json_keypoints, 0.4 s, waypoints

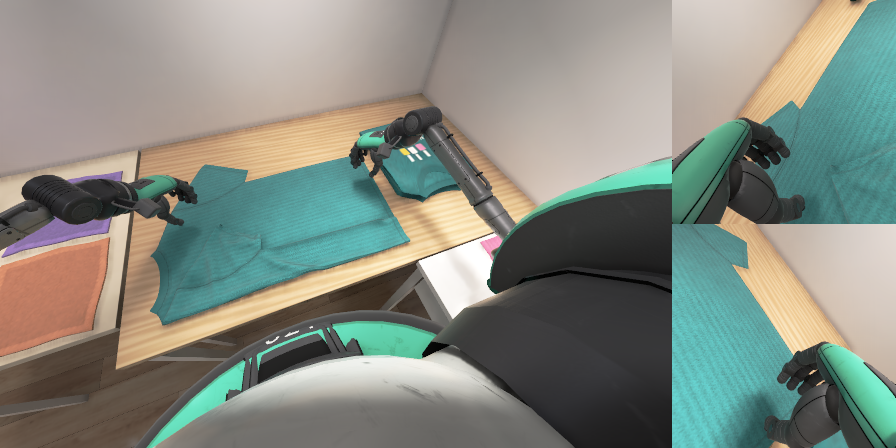R 506 -274 100, 1 2 -100, 88 48 2, 40, tips 15 20 124, 21 75 125, 4 74 125, -13 75 121, -27 77 109. L 507 209 116, 6 -3 -100, -87 49 -7, 46, tips 15 -16 124, 21 -78 125, 4 -77 125, -12 -78 122, -27 -80 109. Base. Head -20 56. Camera 86 -24 573, 49 -19 -85, -34 -94 2
{"right": {"points": [505.3, -275.8, 219.5, 480.2, -288.0, 99.0, 532.7, -259.3, 100.1], "thumb": [15.2, 19.7, 124.0], "index": [21.0, 74.8, 125.1], "middle": [4.2, 74.4, 125.1], "ring": [-12.6, 74.9, 121.3], "little": [-27.1, 77.1, 109.3]}, "left": {"points": [499.9, 212.7, 235.8, 478.5, 225.4, 113.8, 535.8, 193.3, 118.2], "thumb": [15.1, -16.5, 124.3], "index": [21.0, -77.5, 125.4], "middle": [4.0, -77.1, 125.2], "ring": [-12.1, -78.2, 121.8], "little": [-27.3, -80.1, 109.0]}, "base": [0.0, 0.0, 0.000], "head": [-0.349, 0.978]}

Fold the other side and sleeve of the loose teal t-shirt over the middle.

{"right": {"points": [633.6, -311.0, 185.1, 606.3, -311.0, 64.4, 666.2, -309.7, 65.8], "thumb": [15.4, 19.4, 124.0], "index": [20.9, 74.8, 125.0], "middle": [4.2, 74.1, 124.9], "ring": [-12.6, 74.7, 121.3], "little": [-27.1, 76.9, 109.4]}, "left": {"points": [631.0, 195.9, 227.0, 608.7, 196.2, 104.5, 674.6, 195.6, 110.4], "thumb": [15.3, -16.3, 124.3], "index": [21.0, -77.8, 125.4], "middle": [4.0, -77.3, 125.7], "ring": [-12.2, -78.0, 121.8], "little": [-27.1, -79.7, 109.0]}, "base": [0.0, 0.1, 0.000]}
